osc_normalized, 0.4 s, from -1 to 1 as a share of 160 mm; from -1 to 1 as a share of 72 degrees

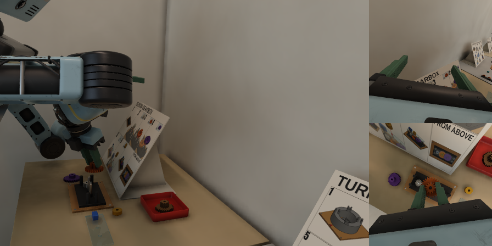R 369 33 119, 30 31 -90, 72 -69 0, 26. L 515 264 348, 84 -53 -6, -54 -83 -18, 110. Base. Camera 367 -894 428, 29 94 -19, 96 -28 7

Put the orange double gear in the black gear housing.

[-0.082, 0.076, -0.109, 0.001, 0.005, 0.023, 0.64, 0.000, 0.000, 0.000, 0.000, 0.000, 0.000, -1.00, 0.000, 0.000, 0.000]
